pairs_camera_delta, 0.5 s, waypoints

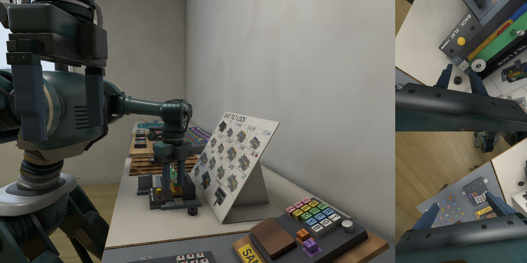R -157 -11 305, -1 99 15, 9 -14 99, 110. L -70 152 732, 0 99 13, 71 -9 69, 40. Base. Camera 332, 1 -99 -15

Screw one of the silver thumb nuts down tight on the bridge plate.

R: position x=+0 y=+0 z=+1 | L: position x=-31 y=-4 z=+19 rotation rx=+0.0 ry=-0.1 rz=+0.4 grip=-1 | base forward=+0 left=+0 turn_left=+0.0
